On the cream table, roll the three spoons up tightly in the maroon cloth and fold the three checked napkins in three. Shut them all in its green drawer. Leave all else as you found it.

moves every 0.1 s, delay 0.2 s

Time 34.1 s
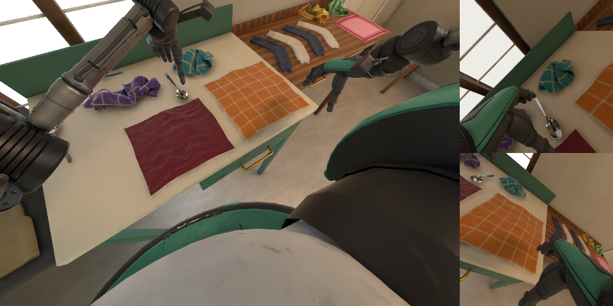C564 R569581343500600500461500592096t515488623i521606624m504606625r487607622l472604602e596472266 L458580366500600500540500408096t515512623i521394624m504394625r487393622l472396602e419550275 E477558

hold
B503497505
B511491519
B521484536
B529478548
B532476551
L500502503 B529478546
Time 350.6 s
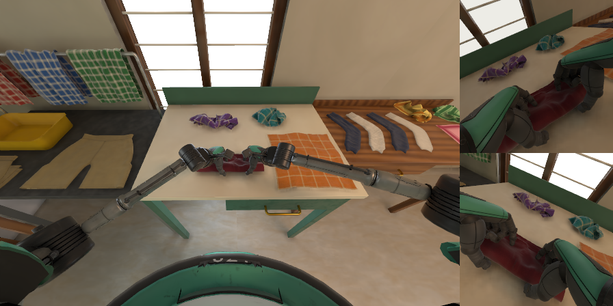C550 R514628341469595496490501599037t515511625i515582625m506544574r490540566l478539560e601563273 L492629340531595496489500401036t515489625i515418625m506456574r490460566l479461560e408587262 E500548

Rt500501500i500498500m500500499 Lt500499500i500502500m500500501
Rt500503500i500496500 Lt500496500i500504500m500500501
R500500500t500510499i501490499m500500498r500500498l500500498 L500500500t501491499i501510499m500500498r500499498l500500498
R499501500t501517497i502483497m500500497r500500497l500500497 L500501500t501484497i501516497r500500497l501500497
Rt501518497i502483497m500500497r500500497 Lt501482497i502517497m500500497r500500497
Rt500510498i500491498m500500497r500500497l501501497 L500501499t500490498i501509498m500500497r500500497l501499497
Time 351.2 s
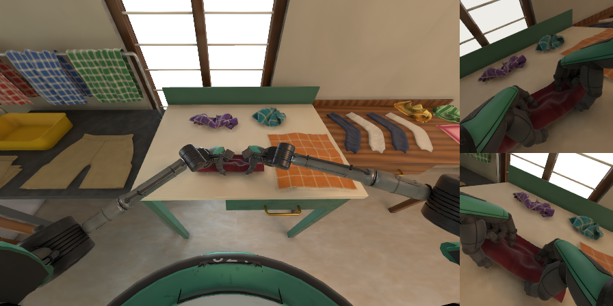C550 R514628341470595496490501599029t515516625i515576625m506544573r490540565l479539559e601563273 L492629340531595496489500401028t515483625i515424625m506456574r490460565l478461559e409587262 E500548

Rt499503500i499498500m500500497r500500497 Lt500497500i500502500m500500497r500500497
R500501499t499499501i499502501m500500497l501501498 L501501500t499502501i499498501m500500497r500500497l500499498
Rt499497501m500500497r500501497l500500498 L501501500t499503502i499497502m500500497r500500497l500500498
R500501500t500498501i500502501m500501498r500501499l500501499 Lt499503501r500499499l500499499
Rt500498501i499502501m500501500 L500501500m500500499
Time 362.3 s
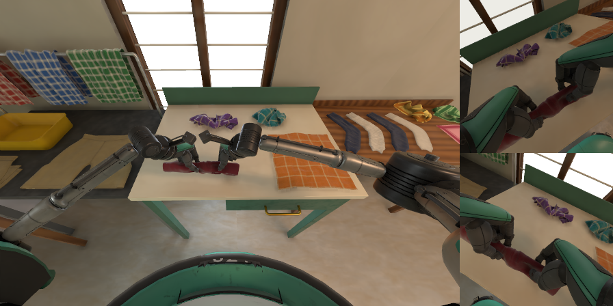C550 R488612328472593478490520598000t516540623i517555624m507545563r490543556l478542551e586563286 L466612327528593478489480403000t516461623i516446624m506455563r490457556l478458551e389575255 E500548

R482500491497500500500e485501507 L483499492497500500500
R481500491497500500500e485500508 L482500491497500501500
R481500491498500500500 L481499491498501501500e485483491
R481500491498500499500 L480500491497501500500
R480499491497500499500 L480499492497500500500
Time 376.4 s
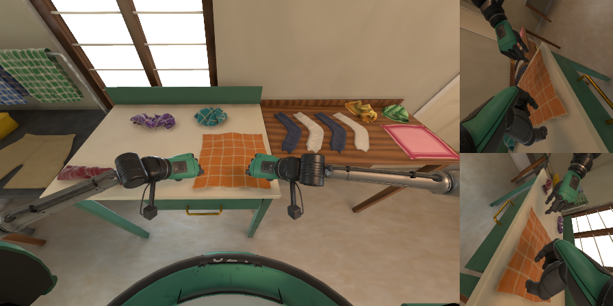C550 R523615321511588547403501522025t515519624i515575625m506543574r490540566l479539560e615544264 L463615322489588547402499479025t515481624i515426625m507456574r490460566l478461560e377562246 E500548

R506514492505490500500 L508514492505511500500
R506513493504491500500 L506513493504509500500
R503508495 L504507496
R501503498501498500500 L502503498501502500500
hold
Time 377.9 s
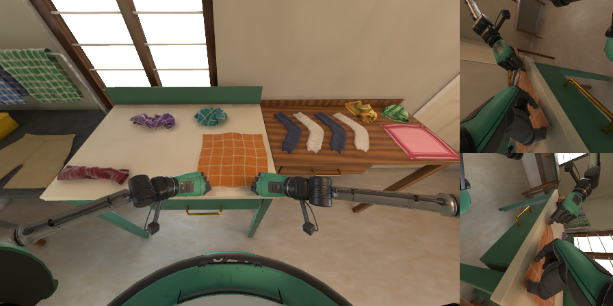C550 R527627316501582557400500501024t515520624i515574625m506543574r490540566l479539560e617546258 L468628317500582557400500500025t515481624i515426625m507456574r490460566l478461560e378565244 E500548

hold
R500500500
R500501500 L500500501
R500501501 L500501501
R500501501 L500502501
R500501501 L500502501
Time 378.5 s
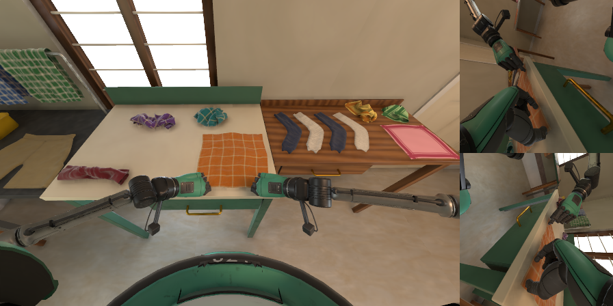C550 R527628316501582557400500501024t515520624i515574625m506543574r490540566l479539560e617547258 L468628317500582557400500500025t515481624i515426625m507456574r490460566l478461560e378565244 E500548

R500502501 L500502501
R499502501t500502500i500498500 L500501501t500498500i500502500
R499502501t500504500i500496500r500500499 L501501502t500496499i500504499l500500499
R499502501t500509499i500491499m501500497r500500497l500500498 L501502502t501490498i501509498m500500497r500500498l501500497
Rt501515497i501485497 Lt501485497i501514497r500500497
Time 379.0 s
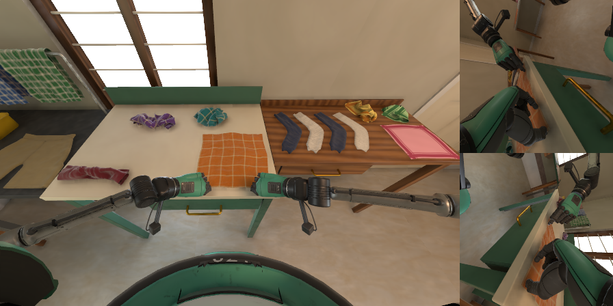C550 R527629317500582557400500501024t515520624i515573625m506543574r490540566l479539560e617547259 L468629317500582557400500500024t515480624i515426625m507456574r490460566l478461560e379566245 E500548

R500502501t501517496i502483496m500500497r500500497l501500497 L501501500i501512498m500500497r500500497l501499497
Rt501514497i502486497m500500497r500500497 Lt501489498i501510498m500500497r500500497l501500497
R499501500t501509498i501492498m500500497r500500497l501501497 L502501501t501492498i501508498m500500497r500500497l501500498
R499501501t501506499i501494499m500500497r500500497 Lt501493499i501507499m500500497r500500497l500500498
R499501501t499490504i498510504m500500505r500500504l499500504 L501501501t501494499i501506499m500500497r500500497l500500498
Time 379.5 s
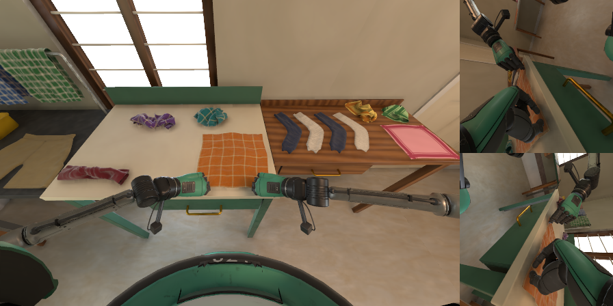C550 R526629317500582557400500501000t516536621i516558622m506543571r490540563l479539557e616548259 L469630318500582557400500500003t515466622i516440623m507456570r490460563l479460557e379566245 E500548

R499501501t499492503i498507503 L501501500t501495499i501505499m500500497l500500498
Rt500500501i500501501m500501503r500501502l500500502 L501501501t501494499i501506499m500500497r500499498l500499498
R498502500t501512496i501491497m500500497r500500497l501501497 L501501501
R498502500t502513496i502490497r500500497l501501497 L501502501t501493498i501506498m500499498r499499498l500499499
Rt501510497i502490497m500500497r500500497l501500498 L501502501t501492498i501507498r499499499l500499499
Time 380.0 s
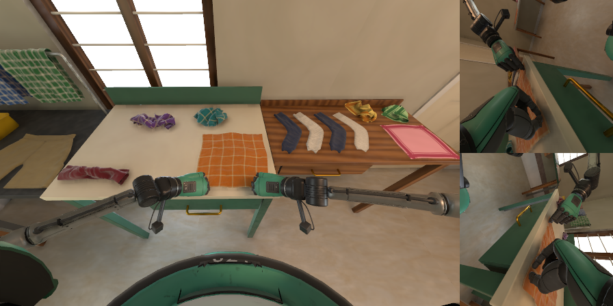C550 R526629317501582558400500501000t515535623i516556623m507543573r490540565l478539559e616548260 L469630318500582558400500500000t516459621i517447622m507456565r490460558l479460553e380567245 E500548

R499502500t501505499i501495499m500500497r500500497l500500498 L501502501
R499502500t501507498i501493498m500500497l500500498 L502502500r500498499l500499499
Rt501506498i501495498m500500497r500500497l500500498 Lt501490496i501508497
R499502500t501509497i501493497m500500497r500501497l500501498 L502502501t499504502i498493503m499501511r500502510l501502508
R498502501t501511496i501492496m500500497l500501498 L502502501t500501502i499495503
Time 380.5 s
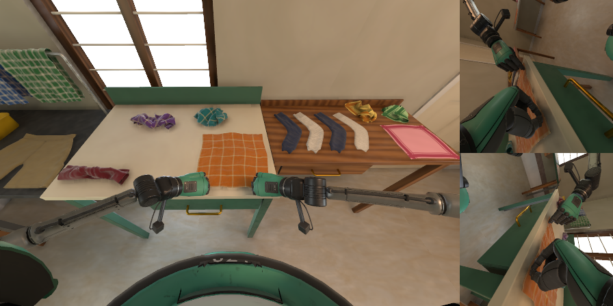C550 R525629317501582558400500501000t516541622i517551623m507543568r490540560l479540555e616548261 L470630318500582558400500500000t516459622i518449622m507455563r490459557l478459552e380568246 E500548

Ri501491497m500501498l500501498 Li499497503
R499502500m500501498r499501499 L500502500t500498501i500499502
Rt500499502i499504503m499500510r499499509l500498508 Lt500496500i500501501
Rt500500502i499503503r500499509 Lt500495500i500502500
Ri499502502 Lt500494500i500502500
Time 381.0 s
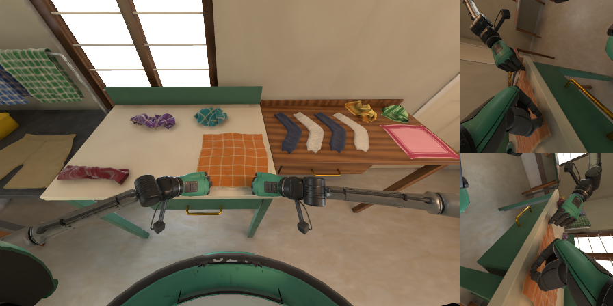C550 R525629318501582558400500501000t515541622i517550623m507544564r491541557l478541552e616549261 L471629318500582558400500500000t515461624i517448624m506457574r490460566l479461559e380568246 E500548

Rt500505500i500500501 Lt500493500i500503500
Rt500507500i500499500 Lt501492499
Rt500508499 Lt501493498i500501500
R500503501499500500500t501503499i499506501 L500502501499500500500t502489497i501507498r500499499
R501501502497500500500t501498499i499510501 L500500501497500500500t502492498i501504499
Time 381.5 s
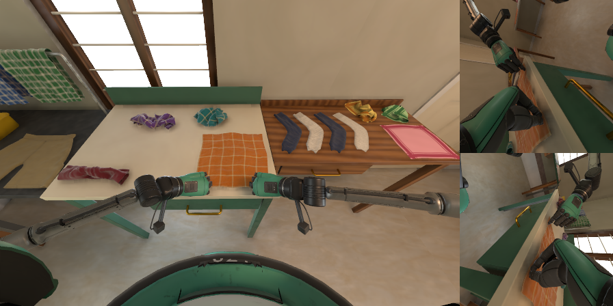C550 R524629317501582558400500501000t514538626i517549625m506544574r490540566l478539560e616549261 L471629318500582558400500500000t514460626i517449625m506456574r490460566l479461559e380568246 E500548

R501499502494500500500t501501498i499507501 L499498501494500500500t501495498i500502499
R501496502492500500500t501495499i499512500 L498496501492500500500t501503499i499495500
R501494502490500500500t500498500i499508501 L498494501491500500500t501498498i500498500r500500501
R502494502490500500500t500492500i499508500 L498493500490500500500t501503499i499494500
R502495501489500500500t500496500i499502500 L498494500489500500500t501497499i500498500
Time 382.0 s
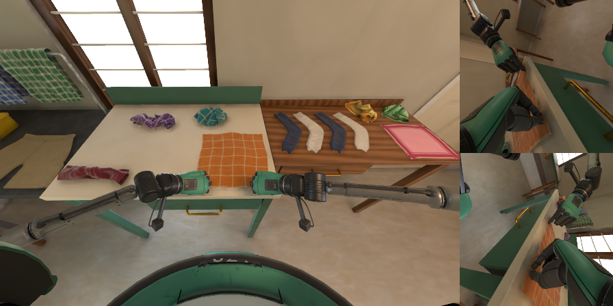C550 R525628317500585553400500501000t515539624i516555625m506544574r490540566l478539560e615546263 L470629318500585553400500500000t514460626i517449625m506456574r490459566l479461559e380567247 E500548

R503497501488500500500t500491500i499505500 L498497501488500500500t501503499i499493500
R504498502488500500500t500497500i500501500 L498499502488500500500t500498499i499497500
R503499502488500500500t500493500i500506500e494489511 L498499502488500500500t500504500i499492500
R503500502488500500500t500498500i500502500 L498500502489500500500t500502500i500497500
R503501500488500500500t500493500i499507500e496502505 L498500502489500500500t500507500i499493500
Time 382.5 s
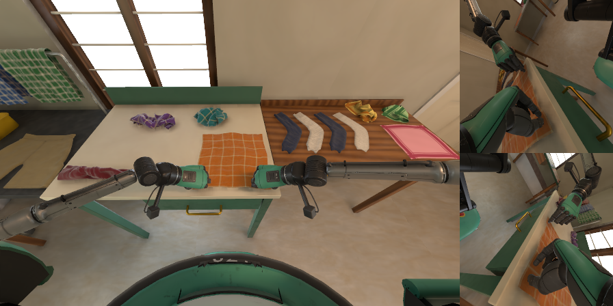C550 R526627317500593537400500500009t515530625i515564625m506544574r490540566l478539560e613536270 L469627318500593537400500500000t515462624i516446626m506456574r490460566l479461559e381566253 E500548

R502501500490500500500t500493500i499507500 L498501501490500500500t500511500i499489500
R501504500491500500500 L499504501491500500500t500516500i499484500
R500506501493500500500i500503500 L500507501493500500500
L500505501496500500500
R499502500498500500500
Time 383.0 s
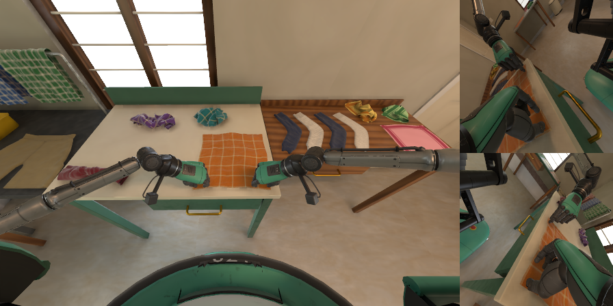C550 R527627317500598519400500500021t515522624i515572625m506544574r490540566l478539560e611536273 L468628318500598518400500500010t515471624i515436626m506456574r490460566l479461559e384567257 E500548

Ri500501500
hold
Rt501500500i500502500 L500501500i499498500
L500502500
Li500498500
R500502500 L500503500i500498500
R500503500i500502501
hold
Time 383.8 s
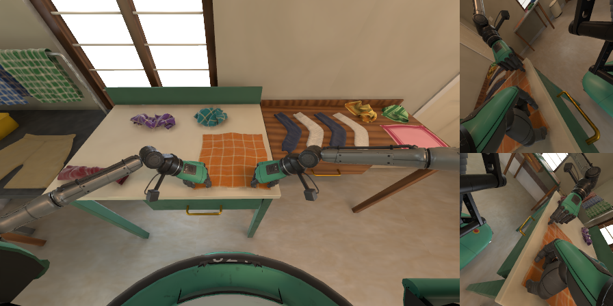C550 R527628317500599513400500500024t514519624i515574625m506544574r490540566l478539560e610537274 L468629318500599514400500500024t515481624i515426625m506456574r490460566l479461559e385568258 E500548

Li500498500
R501502500t501500500 Lt501500501
hold
hold
Li500501500
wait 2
Ri499503500
R500503500 Lt502500500
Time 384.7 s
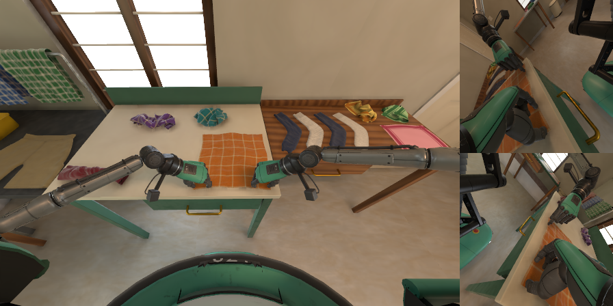C550 R527628317499599513400499500025t515519624i515574625m506544574r490540566l478539560e610537274 L468629318500599514400500500025t515481625i515425625m506456574r490460566l479461559e385568258 E500548

Rt500503500i500498500 Lt501498499
R499502500t500508499i501491499m500500499r500500499l501500499 L500502500t501491498i501507499m500500499r500500498l500500499
R498502500t501515497i502485497m500500497r500500497l501500497 L501502500t501485497i501513498m500500497r500500497l500500497
Rt501517496i502481495 L502503500t502482497i502516497
R499502500t501514497i502485496m500500497r500500497l501500497 Lt501487497i501514497m500500497r500500497
R499501500i501491498m500500497r500500497l501500497 L501502500t501490498i501510498m500500497r500500497l501499498
R498501500t500503500i500497500m500500497 L501502500t500494499i501507499m500500497l501499498
R498502500t499496502i499503502m500500497r500500497l500500498 L502501500t500495499i501505499m500500497r500500497l501499498
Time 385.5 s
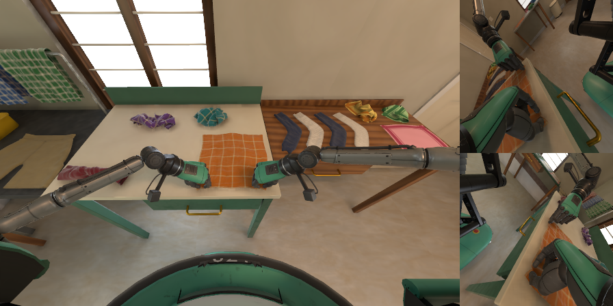C550 R527629317500599513400500500002t516535621i517559622m506543571r490540563l479539557e610537275 L469629318500599513400500500003t516465622i516437623m506456571r490460564l479461557e385568258 E500548

R498502500m500500497r500500497l500500498 L501502500t500494499i500506499m500500497l500500498
R499503500t499497502i499502502m500500497 L502502500t500495499i500505499m500500497r500499497l500500498
R499503500t500501500i500498500m500500497r499501498l500501498 L502503501t501493498i501506498m500500497l500500498
R499503500t500504499i500496499m500501498 L502503501t501493498i501506498m500499498r500499498l500499498
R498503501t501508498i501493498m500501498 L502503501t501492498i501507498r500499498
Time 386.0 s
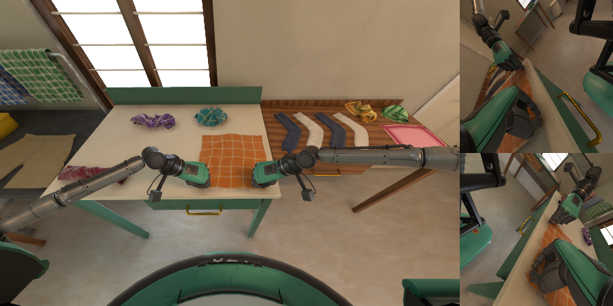C550 R526629318500599513400500500000t516538622i517555622m506544566r491540559l479539554e609537276 L470630318500599514400500500000t516459621i517445622m506456566r490460560l479460554e386569259 E500548

R498502501t501508498i501493498r500501499l500501499 L503502500m500499499l500499499
R498502500t501508498i501493498 Lt501491497i501508497r500499499
R498502500t501508498i501493498r500501499l500501499 L502503500t501490497i501509497
Rt501509497i501492497r500502499l500501499 L502503500r499499499
R498502500 L503502500
